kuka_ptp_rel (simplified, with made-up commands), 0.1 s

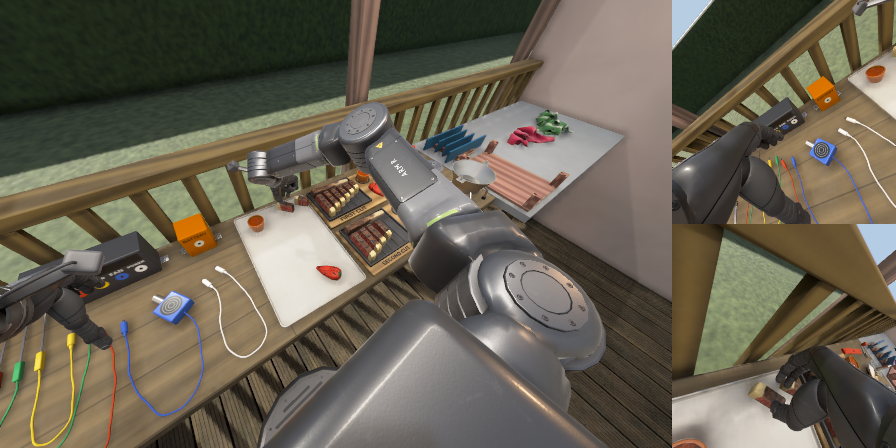R joints 95 27 -124 64 -114 66 -75, 633 -311 67, -1 -1 -100, 58 -82 0, 24, tips 15 27 124, 24 67 125, 7 66 125, -10 40 66, -21 40 59. L joints 91 49 -82 131 57 -90 81, 418 144 235, 0 0 -100, -100 1 0, 96, tips 15 12 123, 21 -106 124, 4 -106 125, -13 -107 122, -28 -104 102. Torso joints 284. Base. Head -41 47. Camera 76 -52 611, 48 -45 -76, -65 -76 3

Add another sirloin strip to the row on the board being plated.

R: GRIP(24.5)
